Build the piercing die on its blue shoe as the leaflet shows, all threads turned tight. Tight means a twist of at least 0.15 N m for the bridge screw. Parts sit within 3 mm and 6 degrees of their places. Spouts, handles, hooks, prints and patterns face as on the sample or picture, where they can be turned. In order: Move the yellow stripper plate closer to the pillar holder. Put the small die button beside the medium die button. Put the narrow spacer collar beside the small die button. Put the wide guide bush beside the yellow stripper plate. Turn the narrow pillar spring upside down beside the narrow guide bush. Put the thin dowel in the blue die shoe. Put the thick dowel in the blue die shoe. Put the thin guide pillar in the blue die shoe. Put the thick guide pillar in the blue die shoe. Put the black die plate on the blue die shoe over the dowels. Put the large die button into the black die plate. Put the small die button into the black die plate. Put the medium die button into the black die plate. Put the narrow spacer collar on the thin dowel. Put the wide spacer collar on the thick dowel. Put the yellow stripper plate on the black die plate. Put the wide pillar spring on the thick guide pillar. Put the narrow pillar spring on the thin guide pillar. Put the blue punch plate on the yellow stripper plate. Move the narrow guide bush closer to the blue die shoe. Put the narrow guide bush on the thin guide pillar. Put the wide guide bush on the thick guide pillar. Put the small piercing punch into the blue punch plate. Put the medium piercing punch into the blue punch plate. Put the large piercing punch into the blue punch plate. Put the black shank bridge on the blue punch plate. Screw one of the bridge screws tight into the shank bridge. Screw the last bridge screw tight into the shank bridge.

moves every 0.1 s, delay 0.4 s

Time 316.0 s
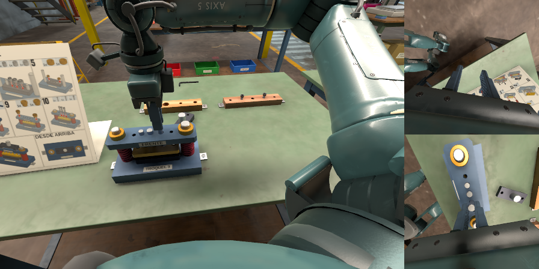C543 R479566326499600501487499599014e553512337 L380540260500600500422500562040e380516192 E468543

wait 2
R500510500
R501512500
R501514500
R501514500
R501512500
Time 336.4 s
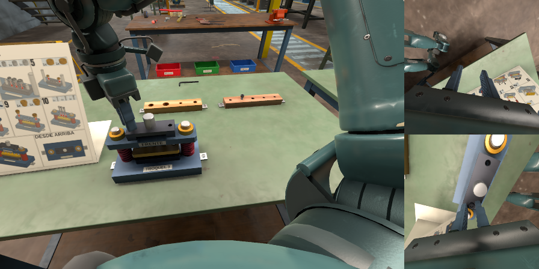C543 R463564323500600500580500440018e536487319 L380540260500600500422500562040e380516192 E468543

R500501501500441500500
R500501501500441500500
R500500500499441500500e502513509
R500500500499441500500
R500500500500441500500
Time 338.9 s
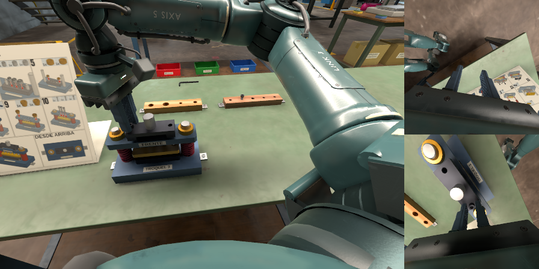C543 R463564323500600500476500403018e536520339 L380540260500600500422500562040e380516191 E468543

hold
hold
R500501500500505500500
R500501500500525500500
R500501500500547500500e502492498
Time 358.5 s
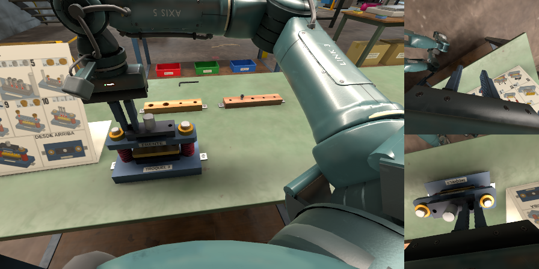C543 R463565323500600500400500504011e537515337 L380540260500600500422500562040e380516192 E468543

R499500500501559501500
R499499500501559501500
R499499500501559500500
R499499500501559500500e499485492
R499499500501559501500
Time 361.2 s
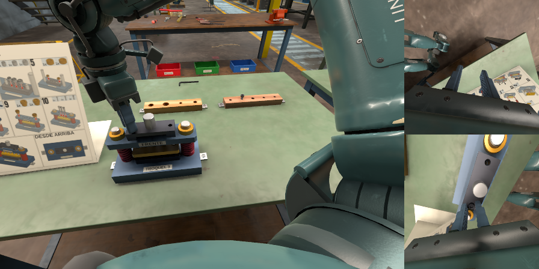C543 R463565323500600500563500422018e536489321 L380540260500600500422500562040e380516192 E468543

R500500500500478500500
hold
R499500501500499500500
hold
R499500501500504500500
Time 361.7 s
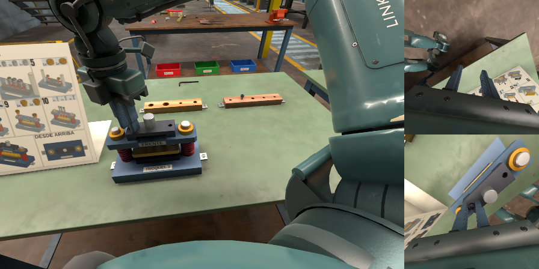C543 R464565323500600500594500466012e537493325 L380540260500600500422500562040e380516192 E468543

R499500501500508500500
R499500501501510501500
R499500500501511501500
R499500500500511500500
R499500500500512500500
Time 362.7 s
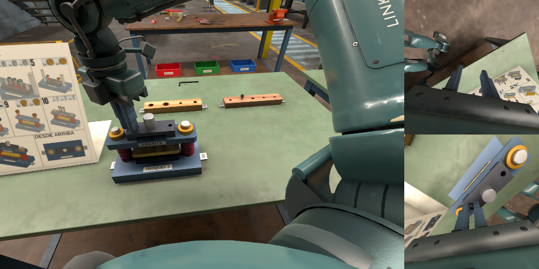C543 R464565323500600500585500448012e536491323 L380540260500600500422500562040e380516192 E468543

R500500501500526500500
R500500500500516500500
R500500500
hold
hold
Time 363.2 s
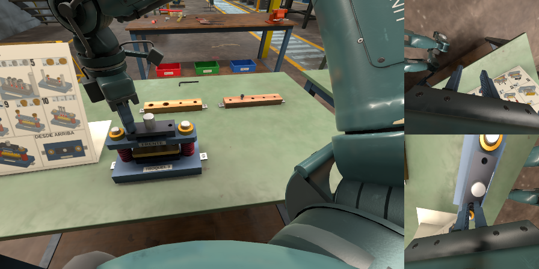C543 R463565323500600500549500413012e536488320 L380540260500600500422500562040e380516192 E468543

R500500500500500500510
R500500500500500500506
hold
hold
R500500500500487500500
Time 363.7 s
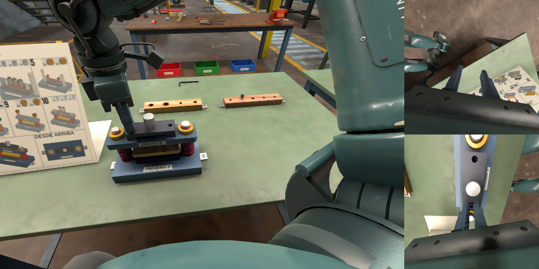C543 R463565323500600500541500409012e535487319 L380540260500600500422500562040e380516192 E468543

R500500500500463500500
R500500500500447500500e504513513
R501500500500442499500
R500500500500455500482
R500501501500478500500
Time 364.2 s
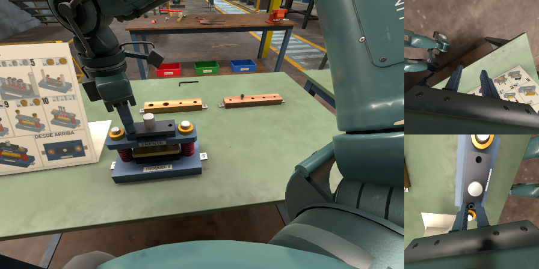C543 R463565323500600500563500422018e536489321 L380540260500600500422500562040e380516192 E468543

hold
hold
hold
hold
R499500501500517500500
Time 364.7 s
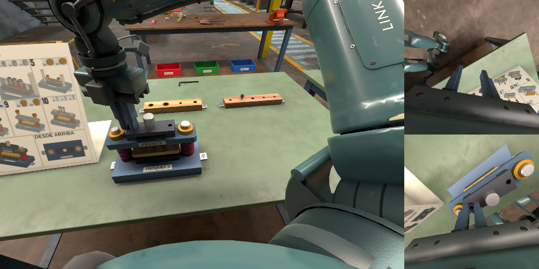C543 R464565323500600500597500475011e537494326 L380540260500600500422500562040e380516192 E468543

R499500501500533500500
R499500500500539500500
R500500500500492500500
hold
hold
hold
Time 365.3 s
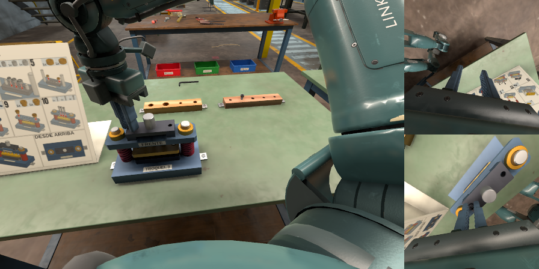C543 R464565323500600500580499441012e536492323 L380540260500600500422500562040e380516192 E468543

hold
R500500500500507500500
R500500500500514500500
R500500500500517500500
R500500500500516500500
R500500500500513500500
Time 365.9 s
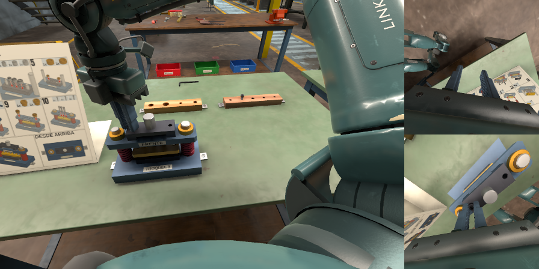C543 R464565323500600500591500459011e537493325 L380540260500600500422500562040e380516192 E468543

R500500500500495500500
hold
hold
hold
hold
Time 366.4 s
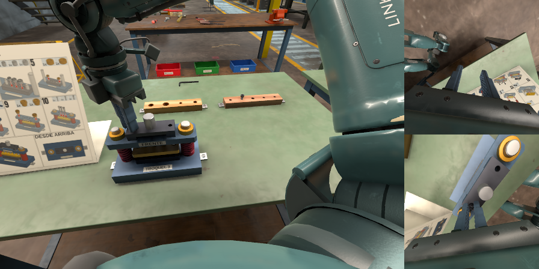C543 R464565323500600500581500442012e537492324 L380540260500600500422500562040e380516192 E468543

R500500500500515500500
R500500500500531500500
R500500500500537500500
R500500500500535500500
R500500500500522500500
hold
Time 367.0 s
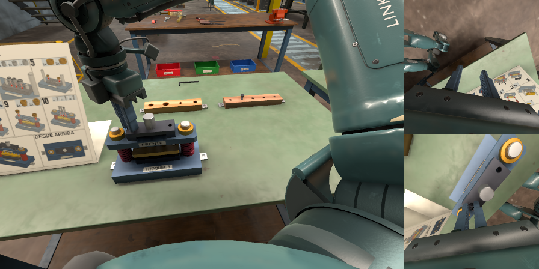C543 R464565323500600500574500432012e536491323 L380540260500600500422500562040e380516192 E468543

hold
R500500500500500500510
R500500500500500500506
hold
R500499500
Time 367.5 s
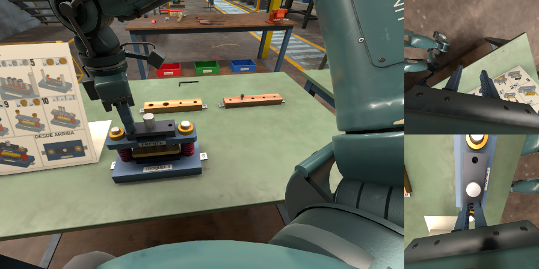C543 R464565324500600500541500409012e536488320 L380540260500600500422500562040e380516192 E468543

hold
hold
hold
R500487500
R502474502500498500507
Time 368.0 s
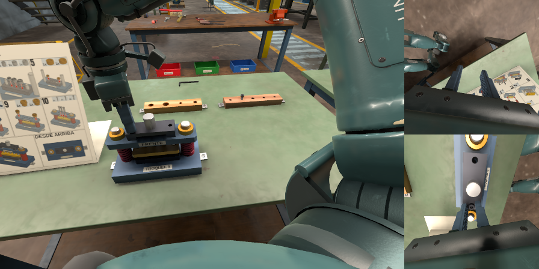C543 R464565324500600500541500409018e536488320 L380540260500600500422500562040e380516192 E468543

R514473512500490500500
R526480523500481500500
R532491530500473500500
R534501532500467499500
R534505532500464499500
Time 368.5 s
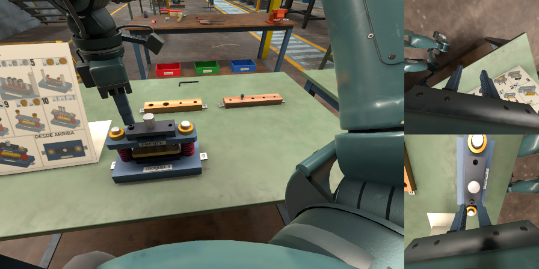C543 R466556326500600500547500412025e540487320 L380540260500600500422500562040e380516192 E468543

R534505532500464500500e530517511
R534506532500464500500e529517509
R534507532500464499500e527519508
R534508532500464500500e526520507
R535508533500464500500e525519505
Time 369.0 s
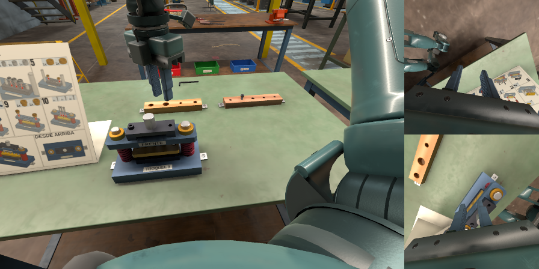C543 R484555343500600500589500454025e558495327 L380540260500600500422500562040e380516191 E468543

R535507532500464500500
R534508532500464500500
R533509532500464499500
R533509531500464499500
R533509531500464500500
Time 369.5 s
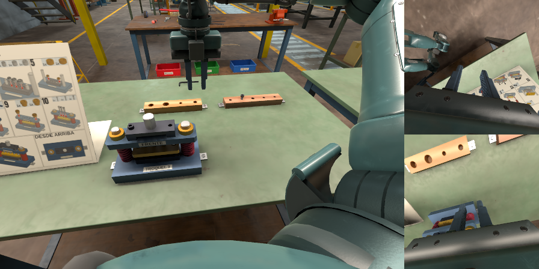C543 R503559361500600500598500521025e572506330 L380540260500600500422500562040e380516192 E468543

R533510531500464500500
R532512530500464500500e508510500
R531512529500464500500e505509501
R531514529500464500500e503511503
R530517528500464500500e502511503
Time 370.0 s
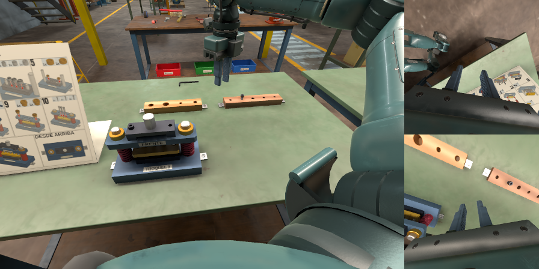C543 R522564379500600500563500578025e580515331 L380540260500600500422500562040e380516192 E468543

R527523525500468500500
R522528520500473500500
R514528513500484500500
R506524506500494500500
R502514502
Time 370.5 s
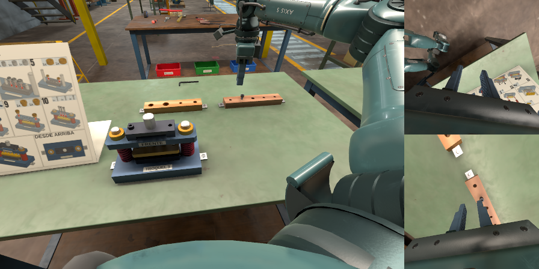C543 R538573394500600500502500600025e582521333 L380540260500600500422500562040e380516192 E468543

hold
hold
hold
hold
R499504500
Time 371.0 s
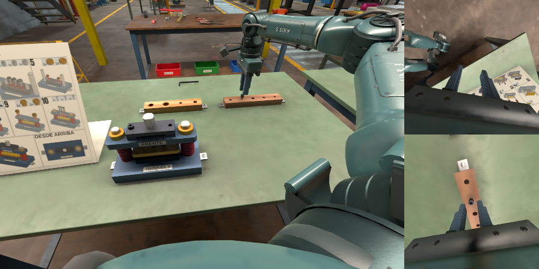C543 R542583398500600500488500599025e582525334 L380540260500600500422500562040e380516192 E468543

R498509499
R498511499
R500511500500500500475
R500507500
hold
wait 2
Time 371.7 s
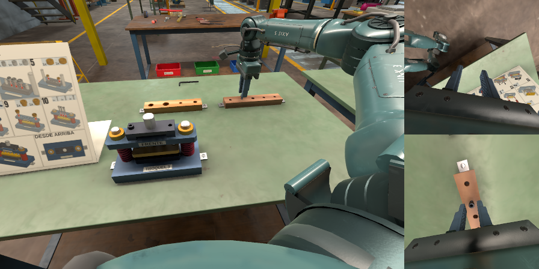C543 R541587397500600500488500599025e582527334 L380540260500600500422500562040e380516192 E468543

hold
hold
hold
hold
R500497500
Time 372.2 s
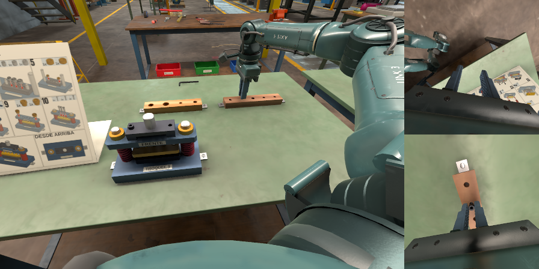C543 R541588397500600500488500599012e582527334 L380540260500600500422500562040e380516192 E468543

R500495500
R500496500
hold
hold
R500486500
R498470498500499500500
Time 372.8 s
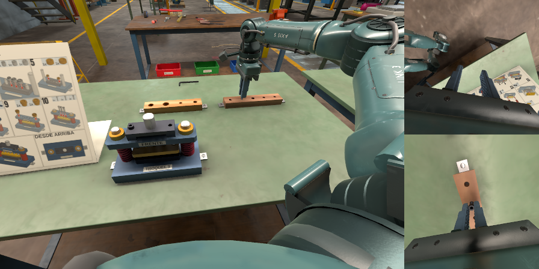C543 R541587397500600500488500599012e582527334 L380540260500600500422500562040e380516192 E468543

R491460489500492500500
R483457479500483500500e503482494
R477465471500473500500e504483493
R474476467499467500500
R473484467499464500500
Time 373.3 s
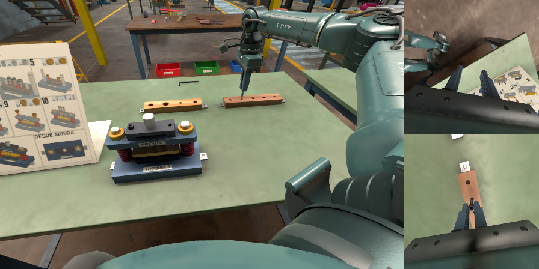C543 R540576395500600500483500598012e582523333 L380540260500600500422500562040e380516192 E468543

R473487467499463500500
R473489466499464500500
R473489466499464501500
R473490467499464501500
R473491467499464500500e491491501
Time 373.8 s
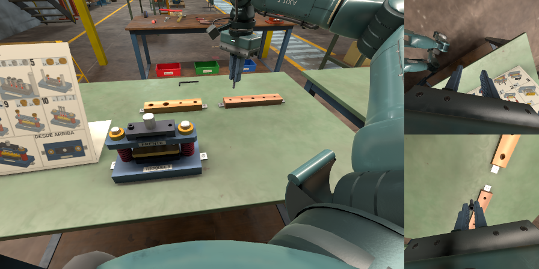C543 R526562378501600501429500570012e584517331 L380540260500600500422500562040e380516192 E468543

R473492467500464500500e489490501
R473492467500464500500e488492502
R474492467499464500500e486493503
R474493467499463500500e484493504
R474494468499463500500e483493504
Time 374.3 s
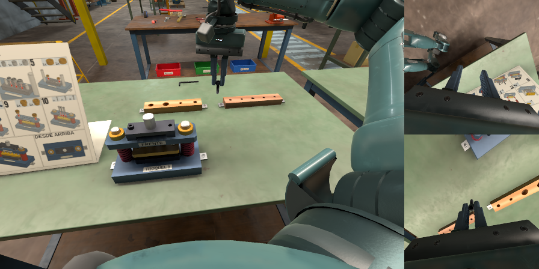C543 R511557359500600501400500508012e580514331 L380540260500600500422500562040e380516192 E468543

R474494469499464500500e481493503
R475495470499464501500e480494503
R476496470500465501500
R478498473500467500500
R481502477499471500500
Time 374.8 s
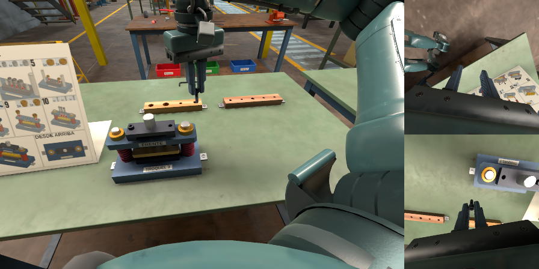C543 R497553341501600500419501442012e571510333 L380540260500600500422500562040e380516192 E468543

R487508483499480500500
R492512489500489500500
R496508495500495500500
hold
hold
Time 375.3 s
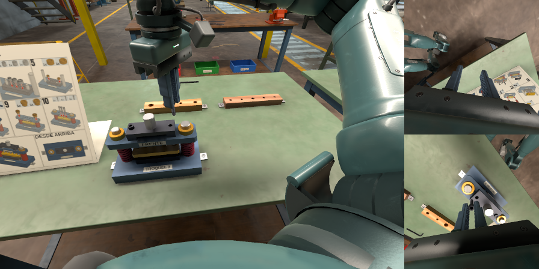C543 R486554327500600500463500407012e561509335 L380540260500600500422500562040e380516192 E468543

hold
R500501500
R500503501
R500505501
R500505500
R500504500e501498499
R500505500
